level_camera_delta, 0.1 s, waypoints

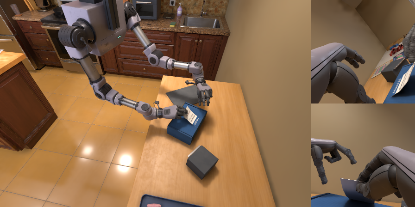R 180 723 651, 90 41 15, 43 -82 -37, 0, tips 15 41 124, 21 51 125, 5 51 124, -12 43 56, -28 40 51. L 291 695 690, 6 71 -70, -6 71 71, 91, tips 15 7 125, 25 -100 125, 5 -100 125, -11 -40 66, -27 -38 59. Base. Camera 858, 0 71 71, 100 0 0

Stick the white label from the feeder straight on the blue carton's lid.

R493510503499497498500t502513495i499491496m500494497r500499500l500500500 L484498468499500500501t500500500i500500500m500500500r500500499l500500499 B500500500
